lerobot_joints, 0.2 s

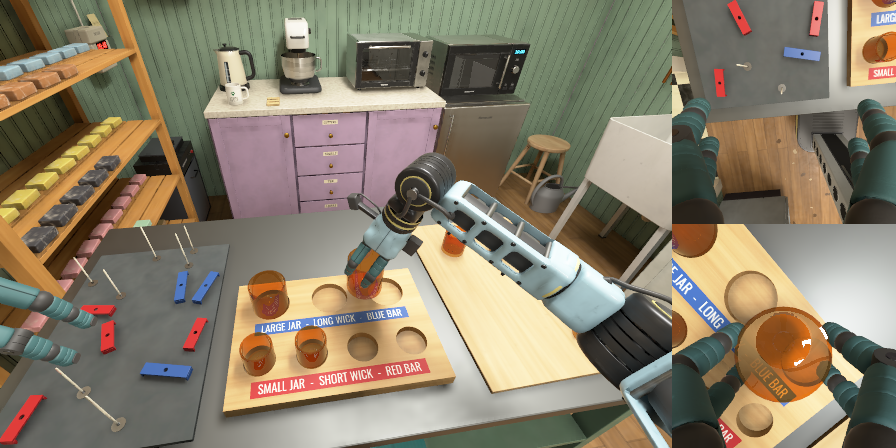R joints 64 29 -55 91 -112 90 -94, 553 -80 119, 20 29 -94, 82 -57 0, 57, tips 19 -37 131, 19 36 131, -19 36 131, -19 -37 131. L joints 152 92 -114 136 -72 109 -43, 322 320 266, 21 0 -98, 0 -100 0, 112, tips 19 66 131, 19 -66 131, -19 -66 131, -19 66 131. Torso joints 715. Base. Camera 140 -2 547, 78 -3 -62, -4 -100 0
{"right_j1.pos": 64.5, "right_j2.pos": 29.5, "right_j3.pos": -55.1, "right_j4.pos": 91.1, "right_j5.pos": -111.6, "right_j6.pos": 89.9, "right_j7.pos": -94.5, "right_grip.pos": 51, "right_thumb_x.pos": 19.2, "right_thumb_y.pos": -36.9, "right_thumb_z.pos": 130.6, "right_index_x.pos": 18.6, "right_index_y.pos": 36.2, "right_index_z.pos": 130.8, "right_middle_x.pos": -18.6, "right_middle_y.pos": 35.7, "right_middle_z.pos": 130.8, "right_ring_x.pos": -18.6, "right_ring_y.pos": -36.9, "right_ring_z.pos": 131.0, "left_j1.pos": 152.1, "left_j2.pos": 92.2, "left_j3.pos": -113.8, "left_j4.pos": 136.1, "left_j5.pos": -71.7, "left_j6.pos": 109.0, "left_j7.pos": -42.8, "left_grip.pos": 100, "left_thumb_x.pos": 18.6, "left_thumb_y.pos": 66.1, "left_thumb_z.pos": 131.0, "left_index_x.pos": 18.6, "left_index_y.pos": -66.1, "left_index_z.pos": 131.0, "left_middle_x.pos": -18.6, "left_middle_y.pos": -66.1, "left_middle_z.pos": 131.0, "left_ring_x.pos": -18.6, "left_ring_y.pos": 66.1, "left_ring_z.pos": 131.0, "t1.pos": 715.2, "forward.pos": 0.0, "left.pos": 0.0, "turn_left.pos": 0.0}

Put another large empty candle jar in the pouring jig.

{"right_j1.pos": 66.3, "right_j2.pos": 21.9, "right_j3.pos": -58.2, "right_j4.pos": 88.1, "right_j5.pos": -114.3, "right_j6.pos": 89.3, "right_j7.pos": -89.7, "right_grip.pos": 38, "right_thumb_x.pos": 18.5, "right_thumb_y.pos": -19.9, "right_thumb_z.pos": 128.4, "right_index_x.pos": 18.6, "right_index_y.pos": 7.8, "right_index_z.pos": 123.8, "right_middle_x.pos": -18.6, "right_middle_y.pos": 8.2, "right_middle_z.pos": 123.9, "right_ring_x.pos": -18.6, "right_ring_y.pos": -8.4, "right_ring_z.pos": 124.0, "left_j1.pos": 152.2, "left_j2.pos": 92.2, "left_j3.pos": -113.8, "left_j4.pos": 136.1, "left_j5.pos": -71.6, "left_j6.pos": 109.0, "left_j7.pos": -42.8, "left_grip.pos": 100, "left_thumb_x.pos": 18.6, "left_thumb_y.pos": 66.1, "left_thumb_z.pos": 131.0, "left_index_x.pos": 18.6, "left_index_y.pos": -66.1, "left_index_z.pos": 131.0, "left_middle_x.pos": -18.6, "left_middle_y.pos": -66.1, "left_middle_z.pos": 131.0, "left_ring_x.pos": -18.6, "left_ring_y.pos": 66.1, "left_ring_z.pos": 131.0, "t1.pos": 715.3, "forward.pos": -0.2, "left.pos": 0.2, "turn_left.pos": 0.0}
